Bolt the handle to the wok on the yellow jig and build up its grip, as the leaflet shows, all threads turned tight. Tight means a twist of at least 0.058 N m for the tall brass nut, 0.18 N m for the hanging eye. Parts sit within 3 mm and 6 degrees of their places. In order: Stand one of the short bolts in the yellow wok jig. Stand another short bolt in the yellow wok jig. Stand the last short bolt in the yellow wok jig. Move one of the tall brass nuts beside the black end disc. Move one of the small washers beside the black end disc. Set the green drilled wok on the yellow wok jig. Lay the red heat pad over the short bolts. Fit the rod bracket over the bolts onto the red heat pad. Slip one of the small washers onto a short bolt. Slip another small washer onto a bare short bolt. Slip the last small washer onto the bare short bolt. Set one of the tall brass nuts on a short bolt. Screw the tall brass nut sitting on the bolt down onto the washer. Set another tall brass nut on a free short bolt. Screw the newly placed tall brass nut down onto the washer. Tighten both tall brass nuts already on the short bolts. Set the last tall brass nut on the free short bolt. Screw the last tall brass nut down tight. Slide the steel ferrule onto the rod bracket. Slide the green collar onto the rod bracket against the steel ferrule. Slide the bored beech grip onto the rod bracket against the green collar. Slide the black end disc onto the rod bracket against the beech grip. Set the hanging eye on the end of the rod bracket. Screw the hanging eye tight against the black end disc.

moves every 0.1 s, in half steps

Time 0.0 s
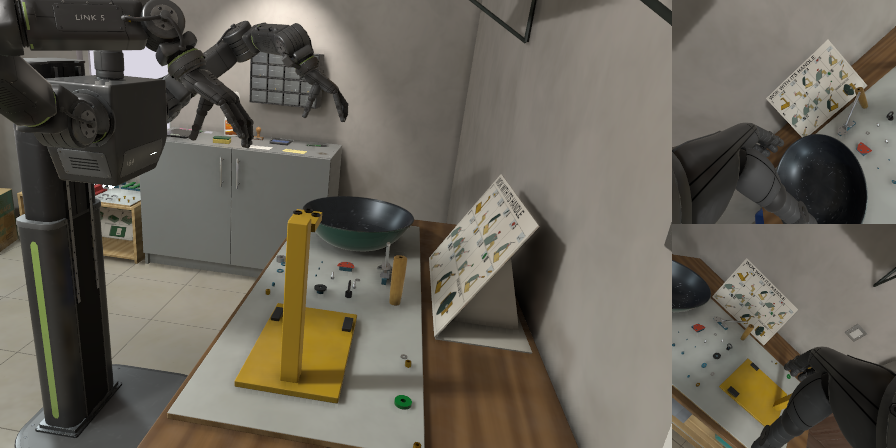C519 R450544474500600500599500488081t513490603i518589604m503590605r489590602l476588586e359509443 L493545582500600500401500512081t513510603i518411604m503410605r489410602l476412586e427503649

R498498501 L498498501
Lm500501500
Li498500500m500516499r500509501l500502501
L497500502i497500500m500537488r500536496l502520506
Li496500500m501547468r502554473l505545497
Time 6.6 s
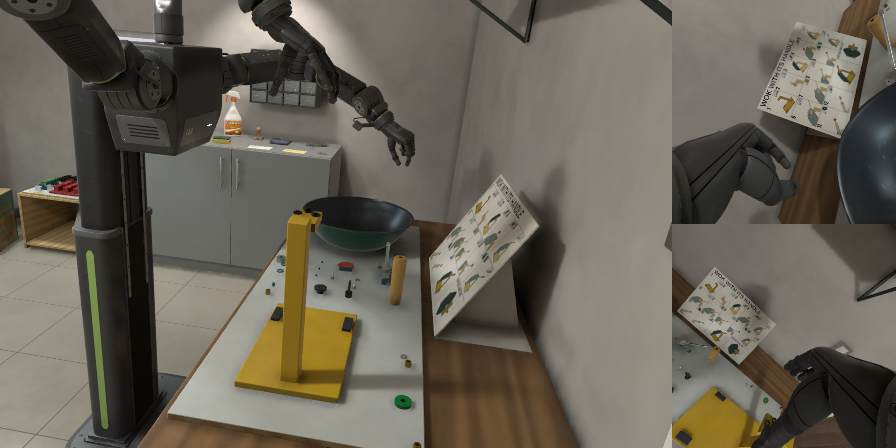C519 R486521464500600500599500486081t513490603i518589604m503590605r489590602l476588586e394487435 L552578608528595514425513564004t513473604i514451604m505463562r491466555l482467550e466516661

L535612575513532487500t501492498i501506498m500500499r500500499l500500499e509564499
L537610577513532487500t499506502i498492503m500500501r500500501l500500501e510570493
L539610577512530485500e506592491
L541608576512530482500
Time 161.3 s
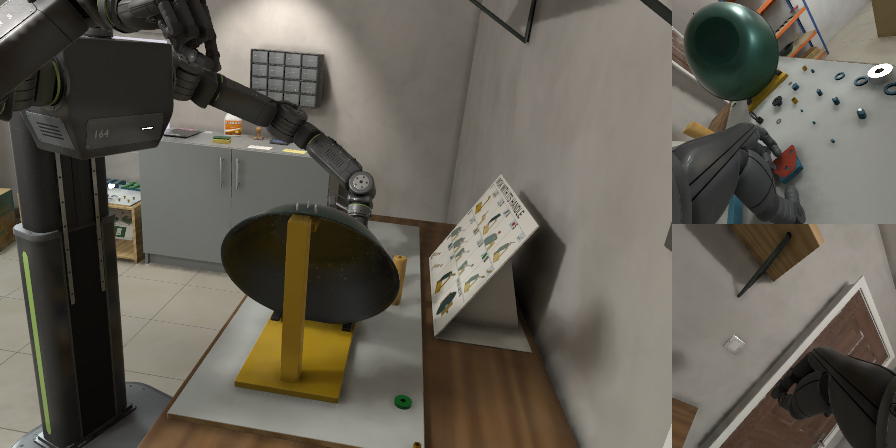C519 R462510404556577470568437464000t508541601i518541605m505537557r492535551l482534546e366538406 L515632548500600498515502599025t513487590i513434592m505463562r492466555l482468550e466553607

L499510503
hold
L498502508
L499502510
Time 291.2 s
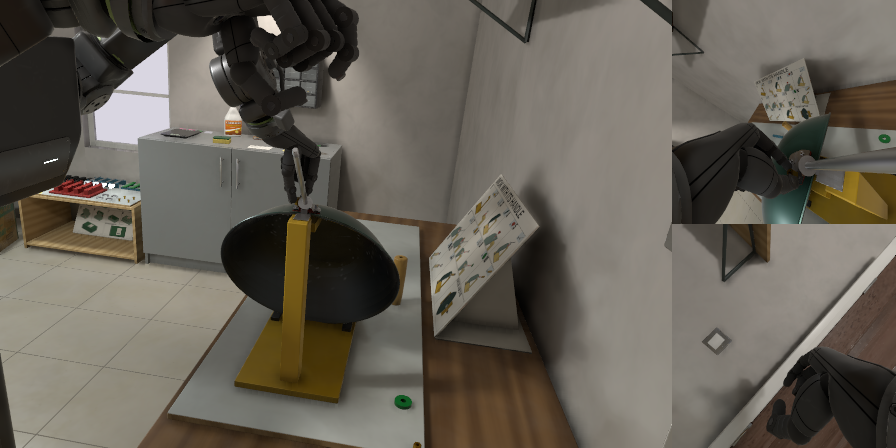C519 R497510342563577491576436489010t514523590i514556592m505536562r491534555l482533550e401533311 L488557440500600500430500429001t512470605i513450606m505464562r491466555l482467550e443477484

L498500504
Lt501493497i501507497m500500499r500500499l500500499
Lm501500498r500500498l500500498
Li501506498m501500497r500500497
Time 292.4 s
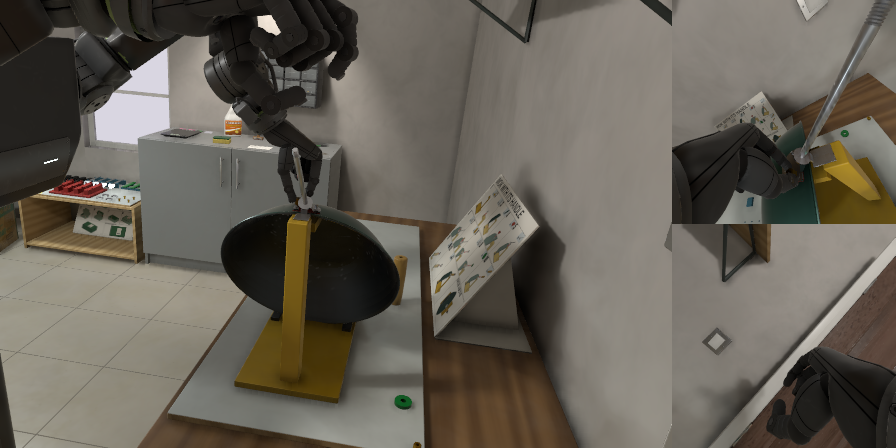C519 R497510343563577491576436489010t514523590i514556592m505536562r491534555l482533550e401533311 L488558440499600501402499482000t513469605i513451606m506463558r492465551l482467546e443479500

L499500503499592498500e505566605
L498500504499574498500t500495499e503560584
L498500504499546498500
hold
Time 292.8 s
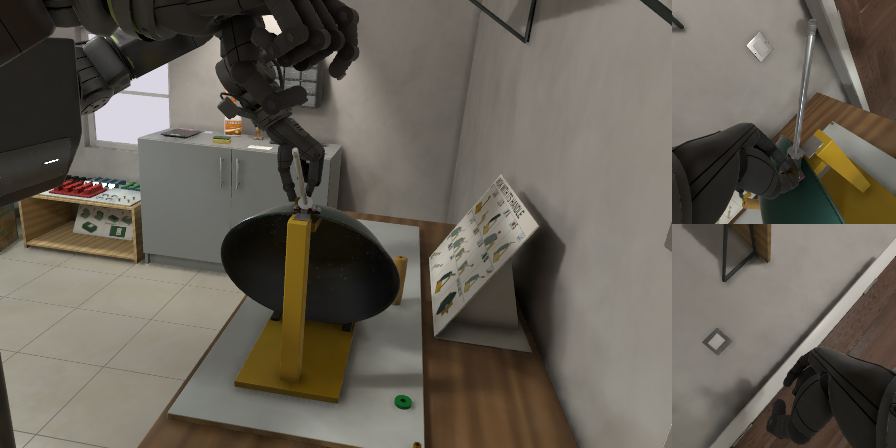C519 R497510343563577491576436489010t514523590i514556592m505536562r491534555l482533550e401533311 L488558440500600500403500526000t513470605i513451606m506463558r492465551l482467546e443488515

L498500501
hold
hold
hold
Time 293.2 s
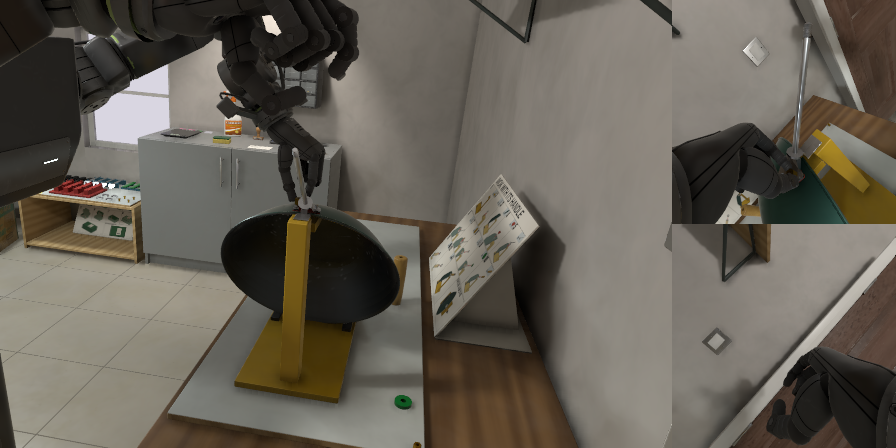C519 R497510343563577491576436489010t514523590i514556592m505536562r491534555l482533550e401533311 L488558440500600500404500528000t513470605i513451606m506463557r492465551l482467546e443489516

hold
Lt500497499i501503499
L498498501500498500500t500501500i500501500
L498498501500494500500i500499500
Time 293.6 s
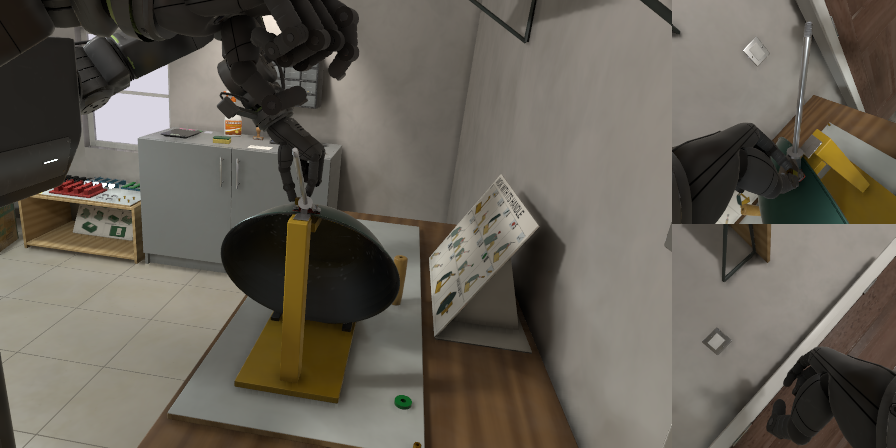C519 R497510343563577491576436489010t514523590i514556592m505536562r491534555l482533550e401533311 L488558440500600500404500528001t513471605i513451606m506463557r492465551l482467546e443489516

L498496501500488500500t500502500i500498500
L498498501500456500500t500502500i500497500
L497498502500422500500t500503500i499497500
L496500501500396500500m500500501r500500501l500500501e512458399
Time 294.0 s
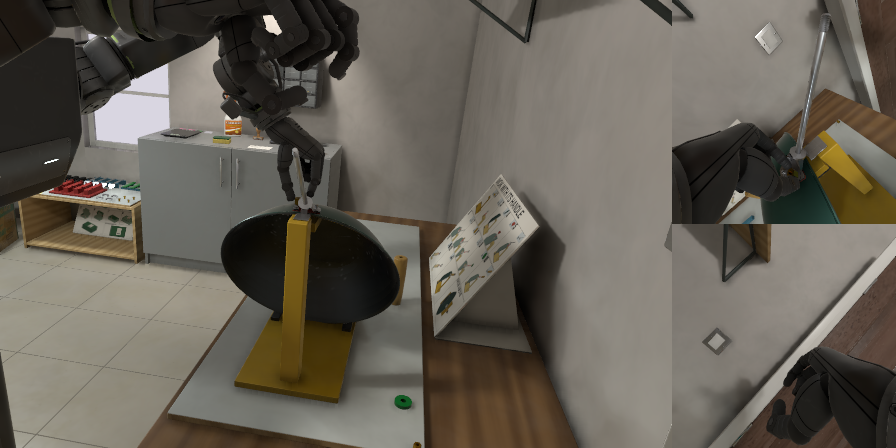C519 R497510343563577491576436489010t514523590i514556592m505536562r491534555l482533550e401533311 L488557440500600500401500514004t513473605i513449606m506463557r492465551l482467546e444487511

L497498499500384500500t500501500m500500502r500500502e497434365
L497498499502380499500i500500499e484430350
L498494501502386499500t500499499m499500502r500500502l500500501e488456366
L497496502502418499500l500500501
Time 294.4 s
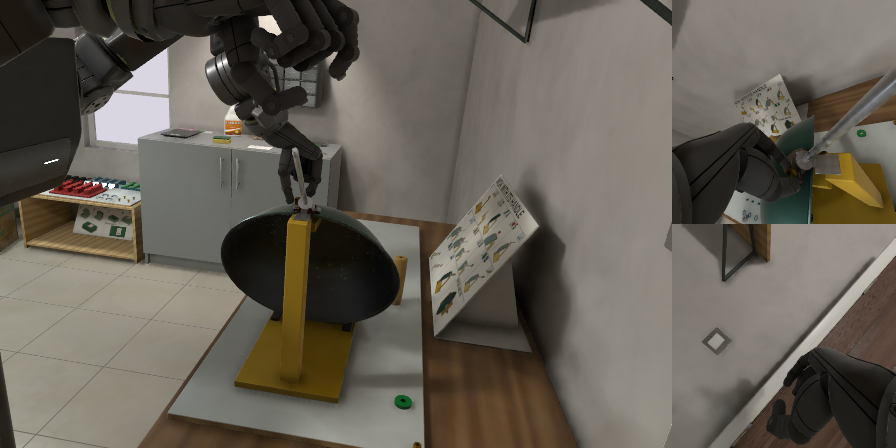C519 R497510342563577491576436488010t514523590i514556592m505536562r491534555l482533550e401533311 L488558440499600500418499443006t513474605i513448605m506463560r492465553l482467547e443477490

L497496502m500500502r500500502l500500501
Ll501500501
Ll501500501
Lm500500501r500501501l500500501
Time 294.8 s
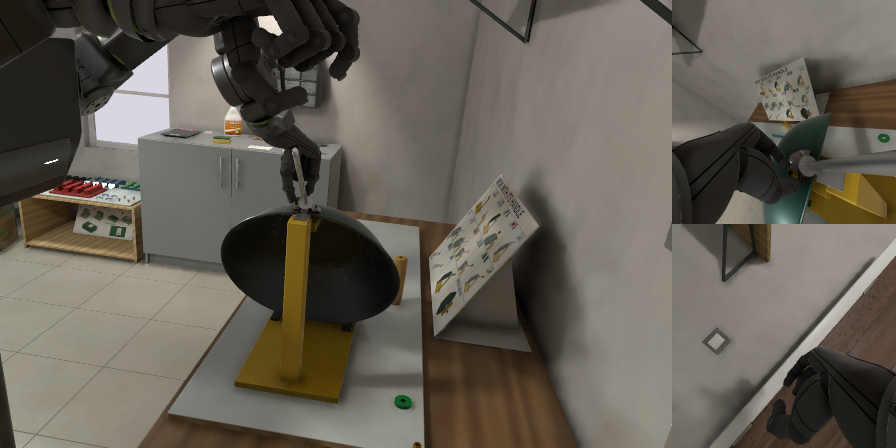C519 R497510343563577491576436489010t514523590i514556592m505536562r491534555l482533550e401533311 L488557440499600500430500429005t513473604i513448605m506463561r492465555l482467548e443477485

Lm500501501l500500501
Lt500496500i500504500l500500501
L499500503
hold
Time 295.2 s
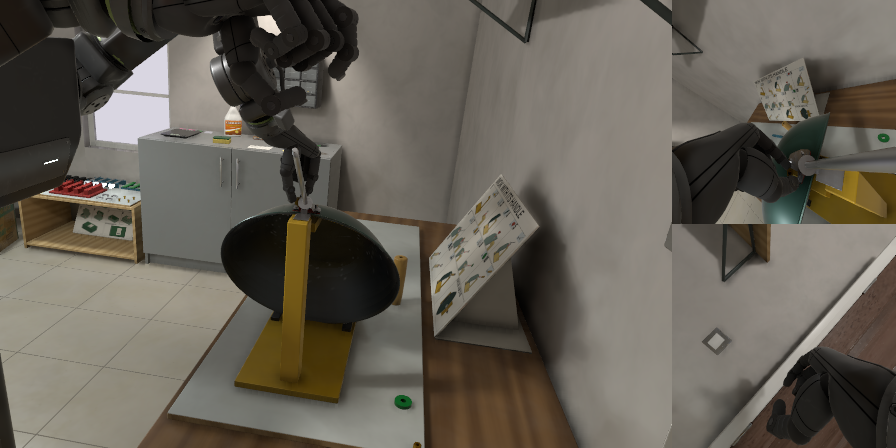C519 R497510342563577491576436489010t514523590i514556592m505536562r491534555l482533550e401533311 L488557440500600500430500429002t513471604i513450605m506464562r492466555l482467549e443477484

Lt500496500i500499500
Lt500497499i500503499m500500499
Li501504499m500500498r500500498l501500499
Lt500497499i501506499m500500497l500500498
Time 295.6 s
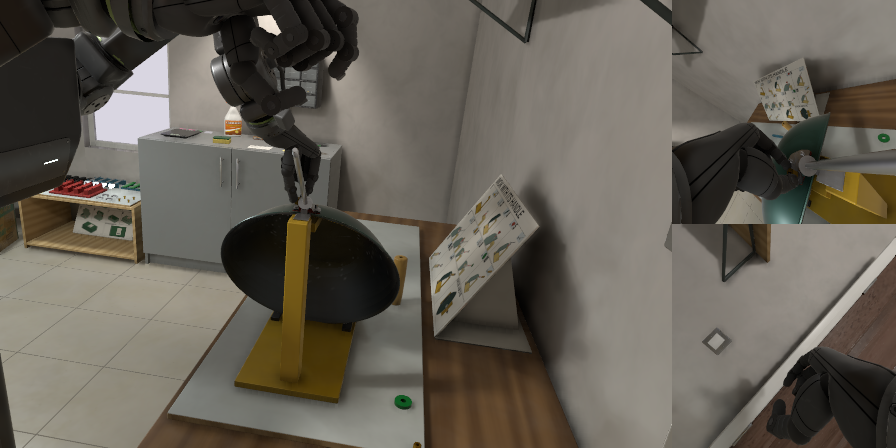C519 R497510343563577491576436489010t514523590i514556592m505536562r491534555l482533550e401533311 L488557440500600500430500429000t513470604i513450605m506464562r492466555l482467549e443477485

L498502501r500500497
L497502502499516498500i500504499m500500498l500500498
L497502502499544498500t500496499m500500498
L498500504500570500500r500499499
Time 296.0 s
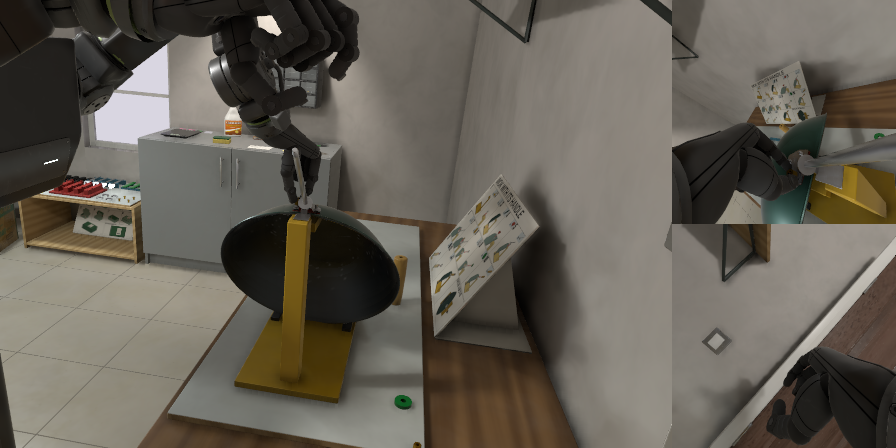C519 R497510343563577491576436489010t514523590i514556592m505536562r491534555l482533550e401533311 L488557440500600500426500432000t513471604i513451605m506464559r492467552l482467547e443477486

L498500504500586500500e491498569
L499500503500592500500e496514584
L498500501500592500500e508542603
L498500501500592500500e511560610
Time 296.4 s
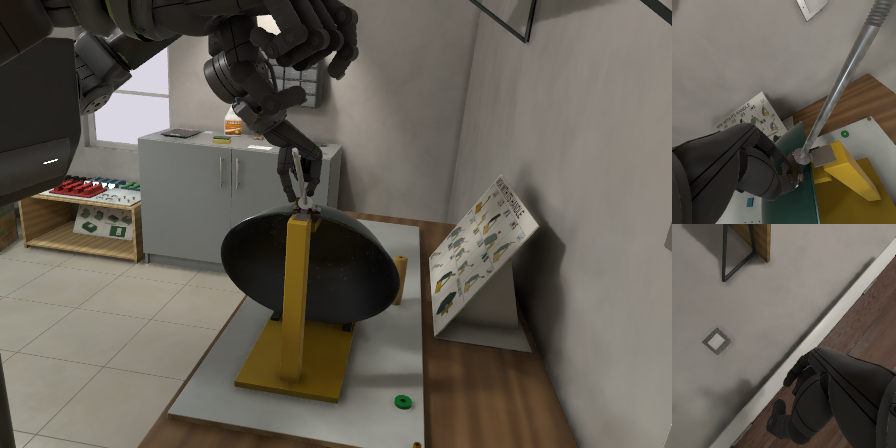C519 R497510343563577491576436489010t514523590i514556592m505536562r491534555l482533550e401533311 L488557440500600501402500482000t513470604i513451605m506464558r492466552l482467547e442479500

L499500503499592498500
L501500504499576498500e499552582
L498500504499546498500
hold
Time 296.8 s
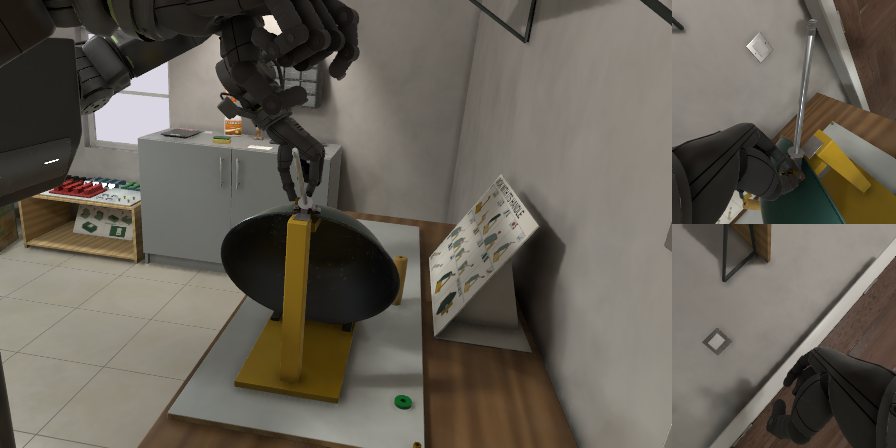C519 R497510343563577491576436489010t514523590i514556592m505536562r491534555l482533550e401533311 L488557440500600501404500526000t513470604i513451605m506464558r492466552l482467547e443487514

L498500501
hold
hold
hold
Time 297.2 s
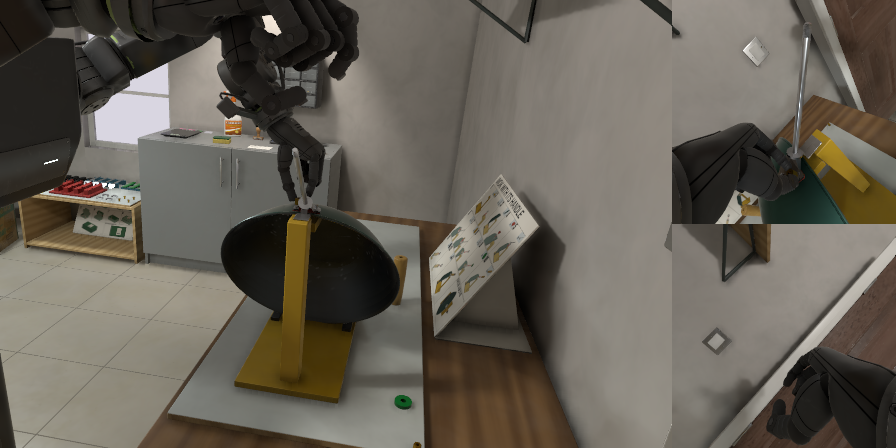C519 R497510343563577491576436489010t514523590i514556592m505536562r491534555l482533550e401533311 L488557440500600500404500528000t513470604i513451605m506464558r492466552l482467547e443488515

Lt501497499i501503499r500500499
L498498501498498501500t500499500i500501500r500500499
L498498501498494501500t500501500i500499500r500500501
L498498501500488500500t500501500i500499500r500500501
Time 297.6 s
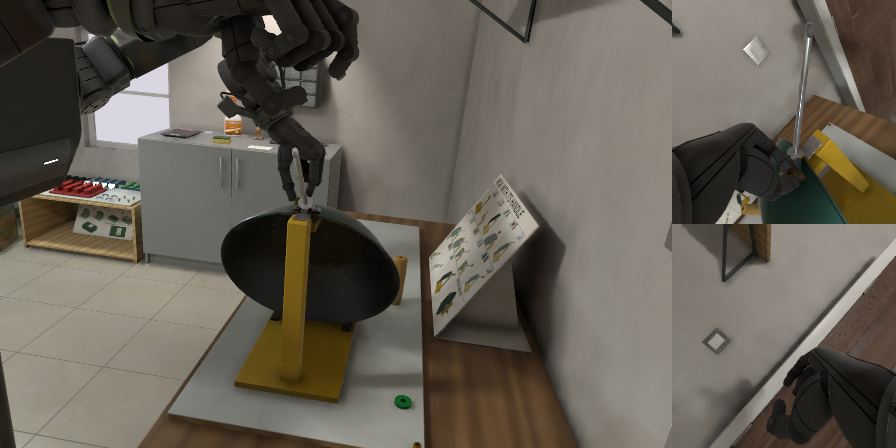C519 R497510343563577491576436489010t514523590i514556592m505536562r491534555l482533550e401533311 L488557440500600500404500527001t513471605i513450606m506464558r492466551l482467547e443488515

L497498502500456500500t500502500i500498500
L497498502500422500500e515476432
L496498501500396500500e516464401
L497498499502384499500m500500502r500500501l500500501e501444372
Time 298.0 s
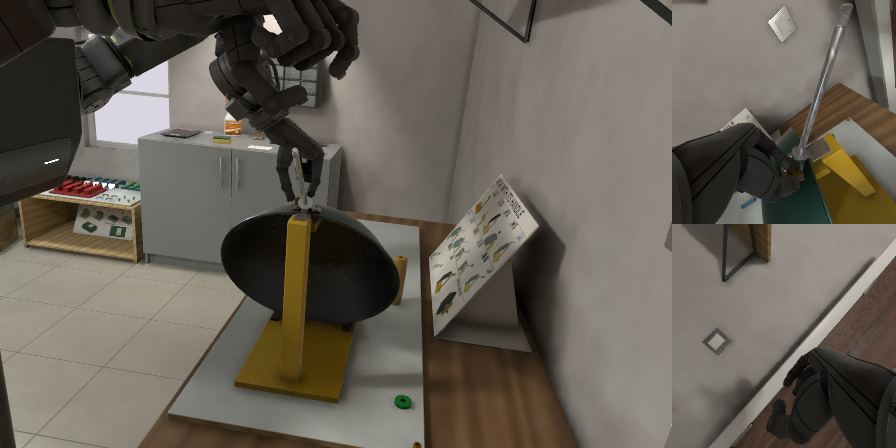C519 R497510343563577491576436489010t514523590i514556592m505536562r491534555l482533550e401533311 L488557440499600499400499491004t513473605i513449606m506464558r492466552l482467547e444484507

L497498499502382499500r500500502e485436351
L497498502502386499500l500500501e485452361
L497496502502418499500m500500502r500500502l500500501
L497496502l500500501
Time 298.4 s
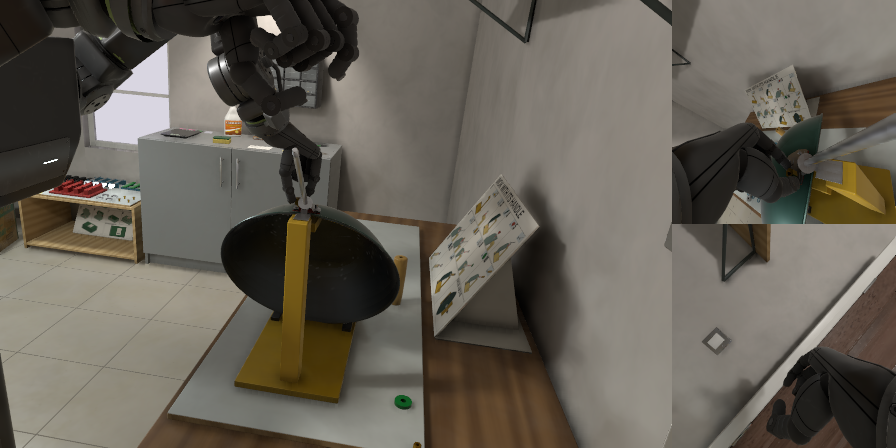C519 R497510342563577491576436488010t514523590i514556592m505536562r491534555l482533550e401533311 L488557440500600500422499438004t513473605i513448606m506464560r492466554l482467548e442476485

Lm499500502l500500501
Lr500500501l500500501
hold
Ll501500501
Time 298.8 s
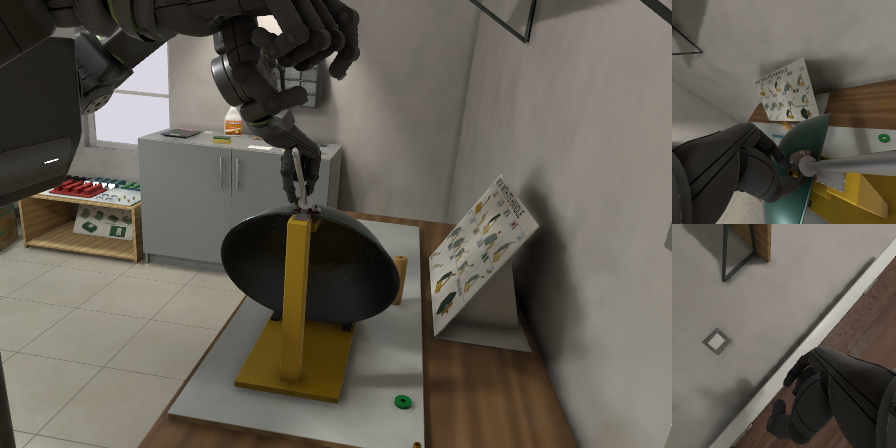C519 R497510343563577491576436489010t514523590i514556592m505536562r491534555l482533550e401533311 L488557440500600500430500429004t513473605i513448606m505464562r492466555l482467549e442476483

L498500501t500495500i500506500
hold
Lt500495500i501507500
Lt500497499i501505498
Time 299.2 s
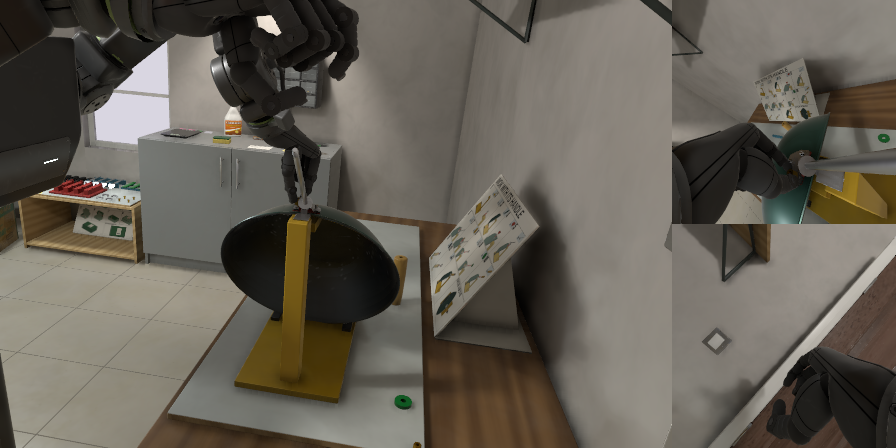C519 R497510343563577491576436489010t514523590i514556592m505536562r491534555l482533550e401533311 L488557440500600500430500429001t513471605i513451607m505464562r492466555l482467550e442476483

Lt500495498i501507497m500500499r500500498l500500499
Li501506497m501500498l500500498
L497502502i501504498m501500497r500500497
Li501504498l500500498
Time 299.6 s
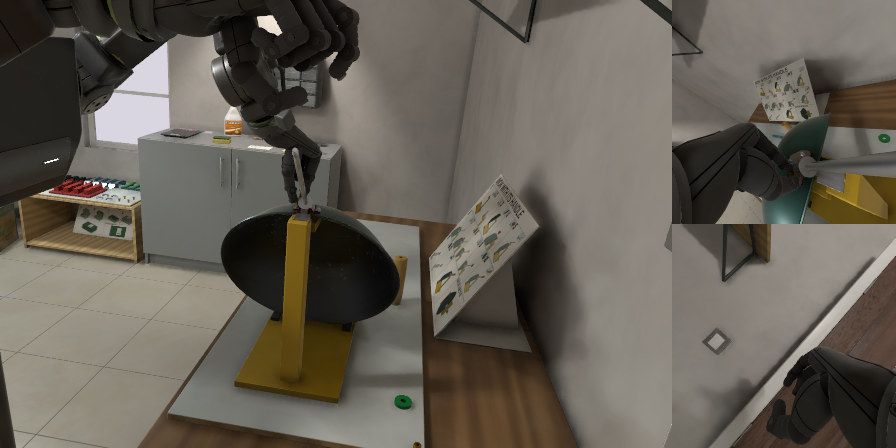C519 R497510343563577491576436489010t514523590i514556592m505536562r491534555l482533550e401533311 L488557440500600500430500429001t513472605i513453606m505464561r492466554l482467548e442476483

L497502502500516500500
L498502501500544500500t501494498m500500498r500499498
L498502501500570500500e492496553
L497500502499586498500
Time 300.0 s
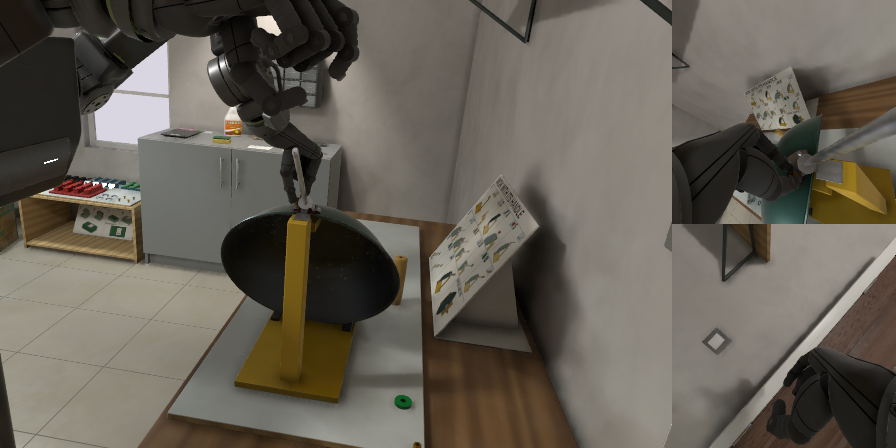C519 R497510342563577491576436489010t514523590i514556592m505536562r491534555l482533550e401533311 L488557440500600501421500439001t513472605i514453606m506464558r492465552l482467547e442476488

L497500502500592500500e503524594
L496502501500594500500e515554617
L498502501498594501500e520576624
L498500504497594499500
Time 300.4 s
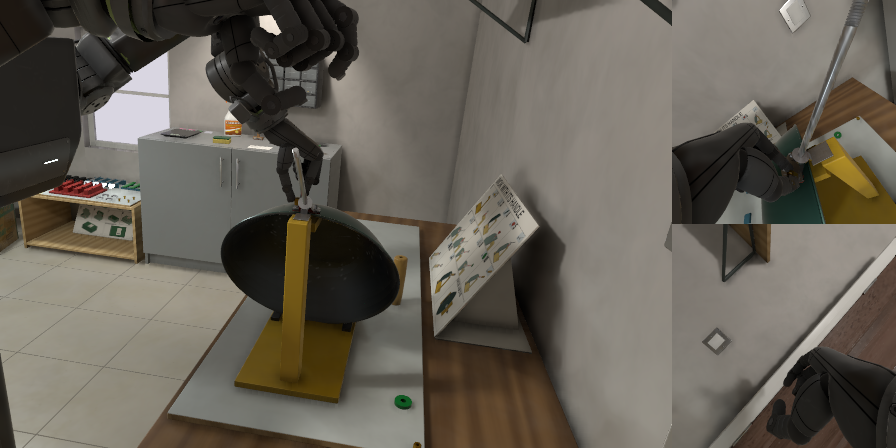C519 R497510343563577491576436489010t514523590i514556592m505536562r491534555l482533550e401533311 L488557440499600501401500487001t513472605i514454606m506464557r492465551l482467547e443482505

L498500504499576498500
L497500502499548498500
L496500501499522498500
hold
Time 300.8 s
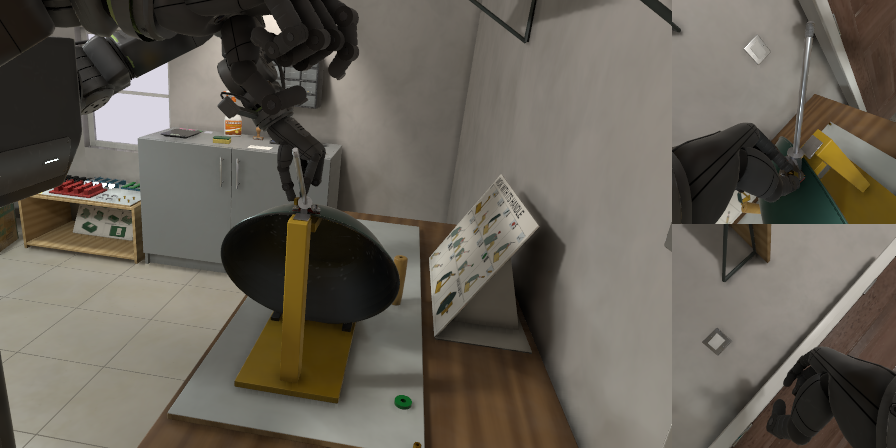C519 R497510343563577491576436489010t514523590i514556592m505536562r491534555l482533550e401533311 L488557440500600500404500527001t513472605i514454606m506464557r492465551l482467547e443487515

L498500501
hold
Lt500495499i500502499
L497500502500498500500t500498500i500501500
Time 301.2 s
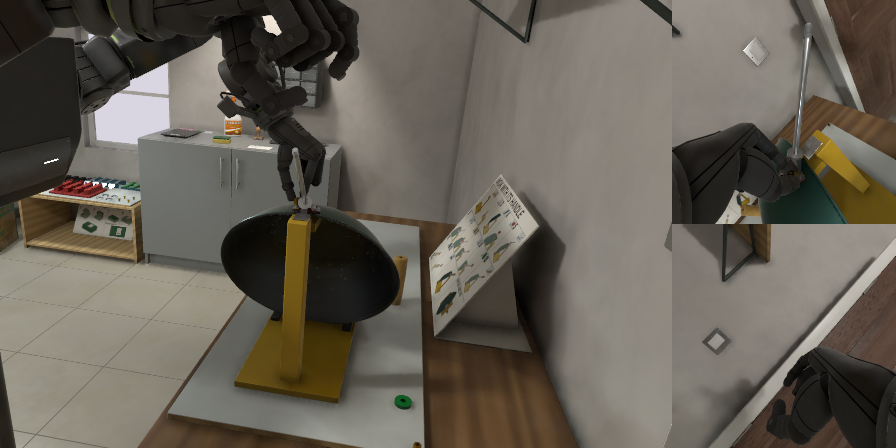C519 R497510343563577491576436489010t514523590i514556592m505536562r491534555l482533550e401533311 L488557440500600500404500528001t513472605i514454606m506464557r492465551l482467547e443488515

Lt500501500i500499500
L497498502500496500500t500501500i500498501
L497498502500488500500t500502499i500498500
L497498502500456500500t500502499i500497500
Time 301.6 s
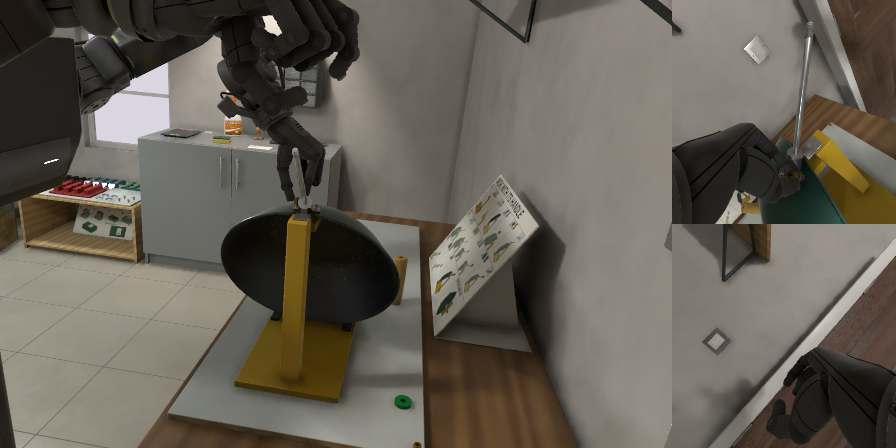C519 R497510343563577491576436489010t514523590i514556592m505536562r491534555l482533550e401533311 L488557440500600500403500526003t513474605i514452607m506464557r492465551l482467547e443487515

L498498501500420500500t500504500i499495500m500500501r500500501
L498498501500396500500t500502500i499494499m500500503r500500502l500500501e517468402
L497498499500386500500t500499500i500497499m500500502e501446372
L497498499502382499500t500497500i500499499m500500502l500501502e483434352
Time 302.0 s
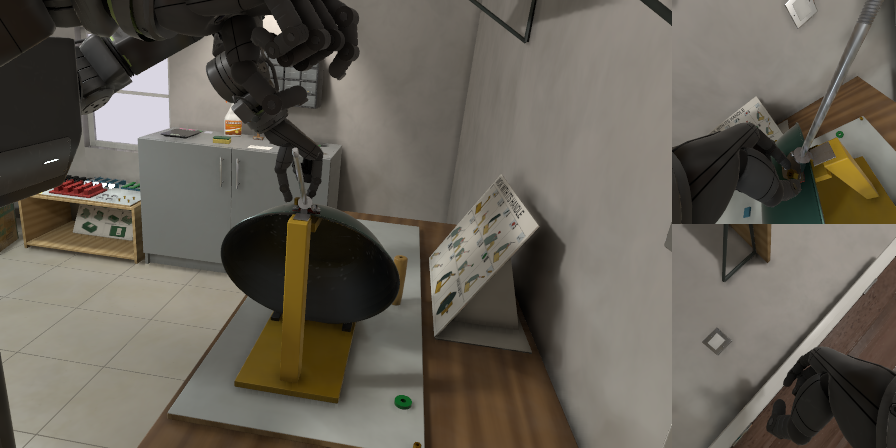C519 R497510343563577491576436489010t514523590i514556592m505536562r491534555l482533550e401533311 L488558440499600499403499475008t513476604i513447606m506464560r492465552l482467547e445482502

L496496501502386499500i500501500m500500502r499500502l500500501e483450360
L496496501502418499500l500500501
L497496502502456499500m499500502l500500501
Lr500501501
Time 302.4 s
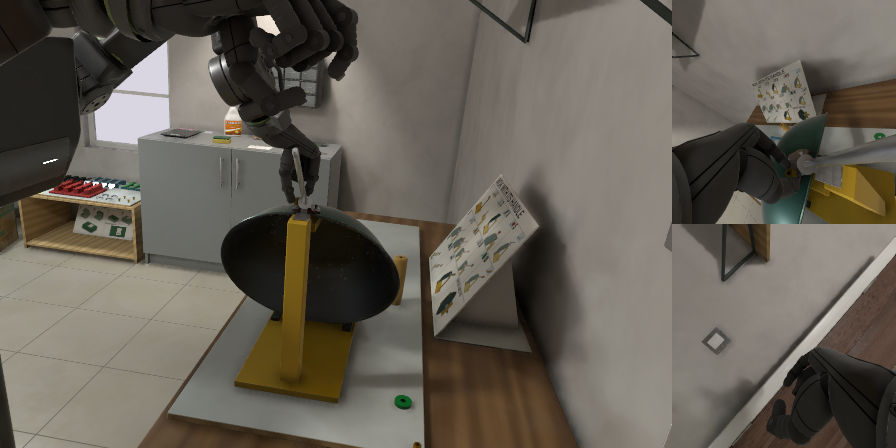C519 R497510342563577491576436488010t514523590i514556592m505536562r491534555l482533550e401533311 L487557440500600500427500431005t513474604i513448606m506464561r491465554l482467549e442476484

hold
hold
Lr500500501
L498500501t500495500i501506500
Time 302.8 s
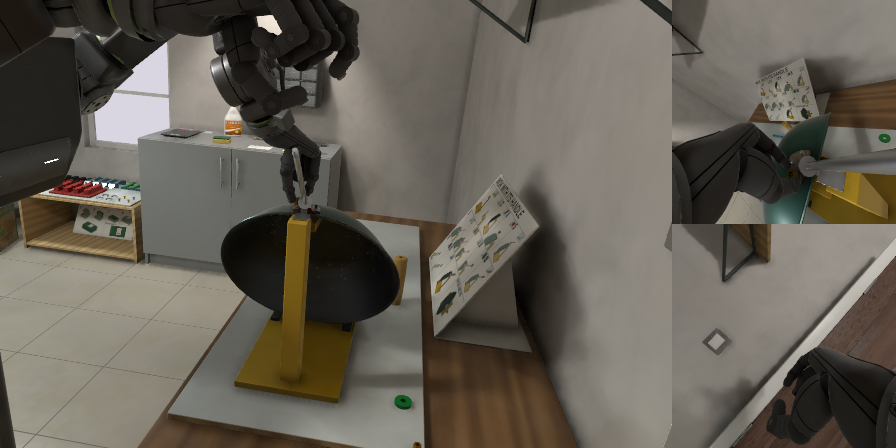C519 R497510343563577491576436489010t514523590i514556592m505536562r491534555l482533550e401533311 L488557440500600500430500429005t513474604i513448606m505464562r491466555l482467549e442476483

hold
Li501507500
Lt500499500i500504499
Lt500495498i501507497m500500499r500500499
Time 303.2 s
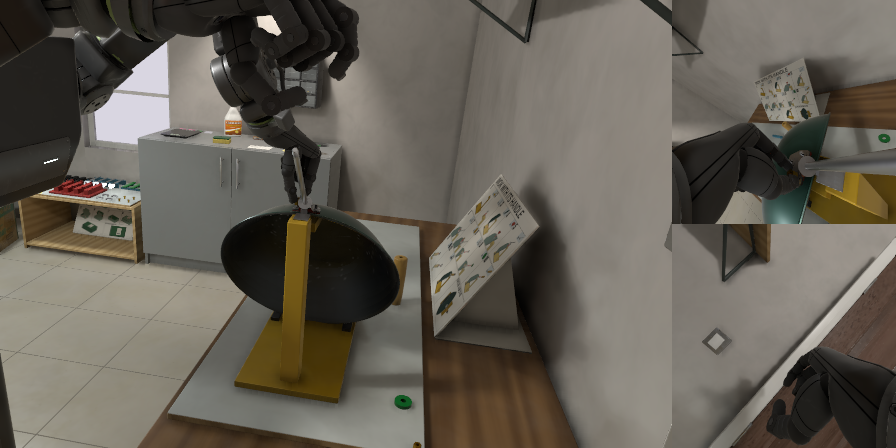C519 R497510343563577491576436489010t514523590i514556592m505536562r491534555l482533550e401533311 L488557440500600501430500429001t513471605i514451607m505464562r491466556l482467549e443476483

Li501507497m501500497r500500497l501499498
L497502502i501504498
Li500503498m500500497
L497502502499516498500i500503498r500500498l500500498
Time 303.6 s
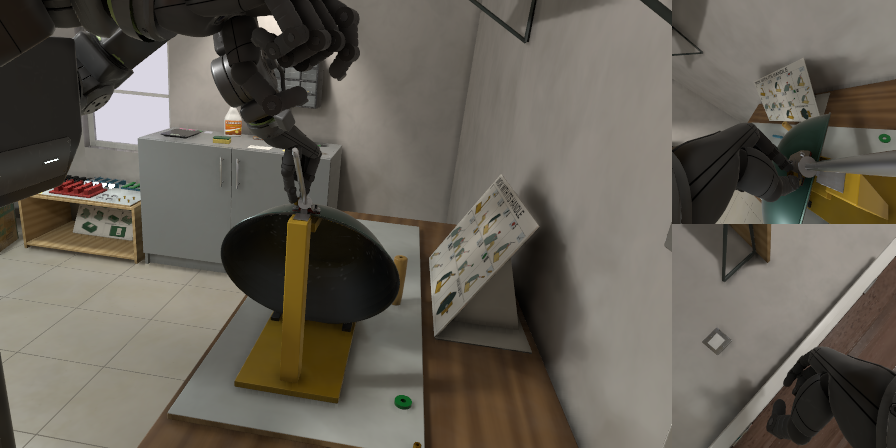C519 R497510343563577491576436489010t514523590i514556592m505536562r491534555l482533550e401533311 L488557440500600501430500429001t513472605i514454606m506464559r491466553l482467548e443476483

L498502501500544500500
L498500501500570500500e492496553
L497500502500586500500
L497500502500592500500e503524594
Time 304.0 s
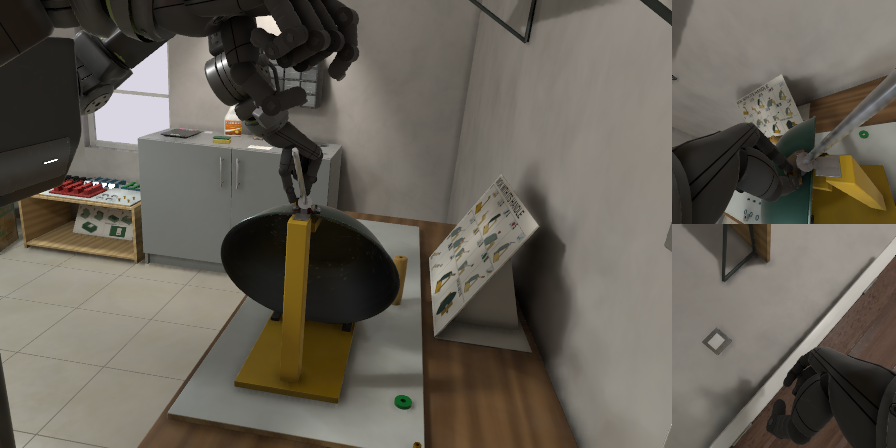C519 R497510343563577491576436489010t514523590i514556592m505536562r491534555l482533550e401533311 L488557440500600501411500455001t513472605i513454606m505464558r491466551l482467546e441475491

L497502502498594501500e514554615
L497502502498594501500e519576622
L498500504499592498500
L498500504499576498500
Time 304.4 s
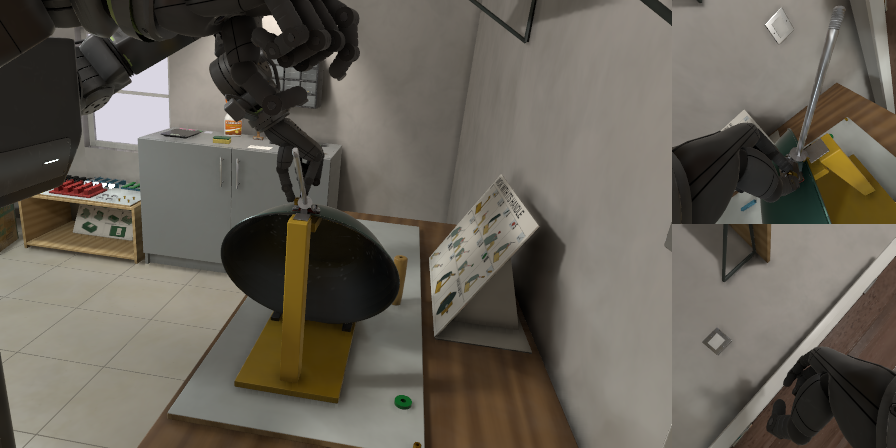C519 R497510343563577491576436489010t514523590i514556592m505536562r491534555l482533550e401533311 L488558440499600501400499508001t513472605i513454606m505464558r491466551l482467546e443485510

L498500504499548498500
hold
L498500501
hold
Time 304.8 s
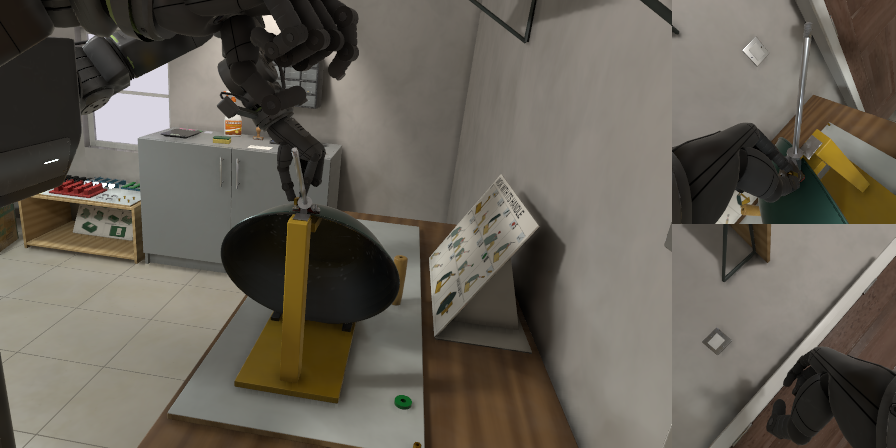C519 R497510343563577491576436489010t514523590i514556592m505536562r491534555l482533550e401533311 L488557440500600500404500528001t513472605i513454606m505464558r491466551l482467546e443488515

hold
hold
hold
L498502501500498500500t500497499i500502499
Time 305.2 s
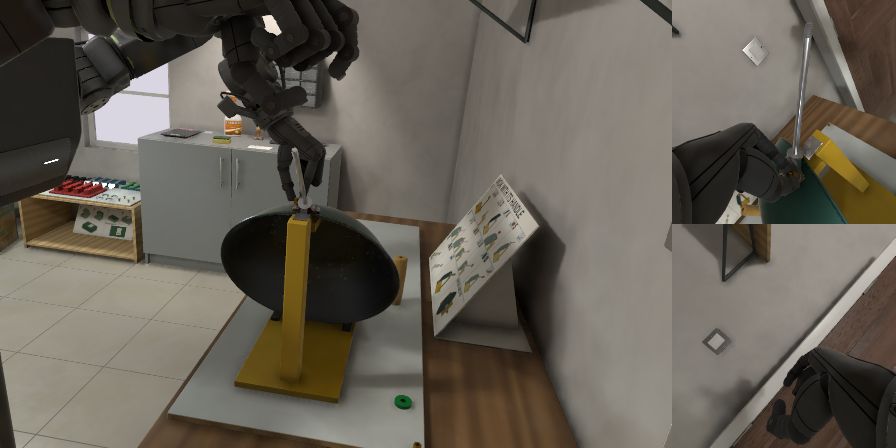C519 R497510343563577491576436489010t514523590i514556592m505536562r491534555l482533550e401533311 L488557440500600500404500529001t513472605i513454606m505464558r491466551l482467546e443488515

L498502501500496500500t500501500i500499500
L497500502500494500500
L497498502500488500500t500501500i500498501
L497498502500458500500t500502500i499497501
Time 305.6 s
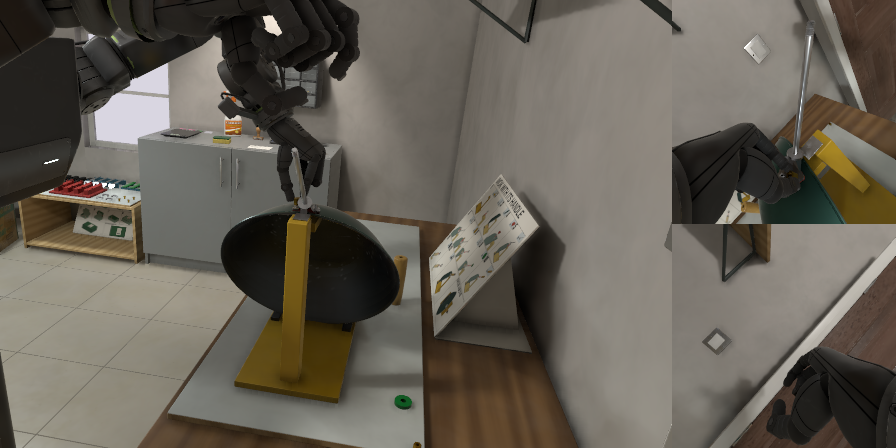C519 R497510343563577491576436489010t514523590i514556592m505536562r491534555l482533550e401533311 L488558440500600500403500525003t513474605i514453606m505464558r491466551l482467546e443488515

L497498502500422500500t500503500i499496500
L496498501500396500500t500503500i499496500e517468402
L497500499500384500500t500501500e502446374
L497498499502382499500t500498500i499496500e485434351
